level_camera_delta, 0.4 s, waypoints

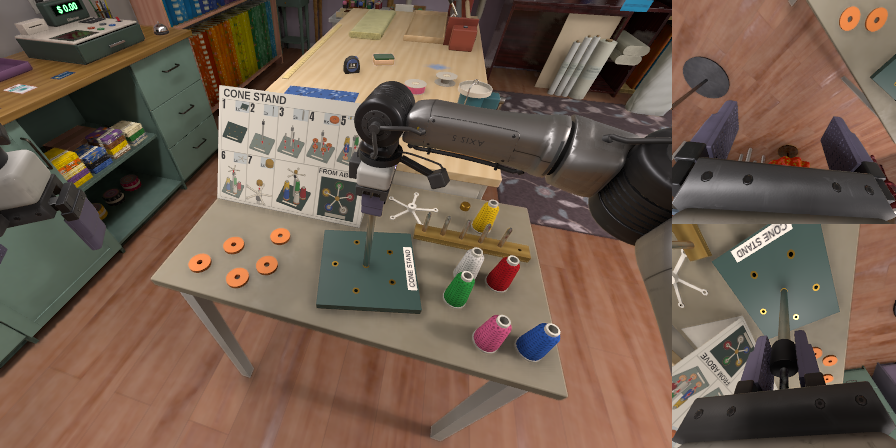R 72 379 410, 0 100 0, -31 0 -95, 26. L -340 267 218, 0 100 0, 94 0 34, 94. Base. Head -20 47. Camera 603, 0 73 68, 100 0 0

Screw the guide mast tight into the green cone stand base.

R499500501500606500495 L500500500 B500500500 E501500
